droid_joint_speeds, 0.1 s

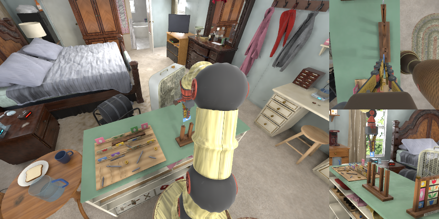R joints 40 4 19 102 -8 52 70, 410 -362 315, -3 -13 -99, -97 26 0, 3. Torso joints 292. Base. Camera 39 136 949, 56 -45 -69, -63 -78 0

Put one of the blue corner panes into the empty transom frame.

[0.05, 0.01, 0.03, 0.02, 0.00, -0.06, -0.04, 1.00, 0.000, 0.000, 0.000, 0.00]
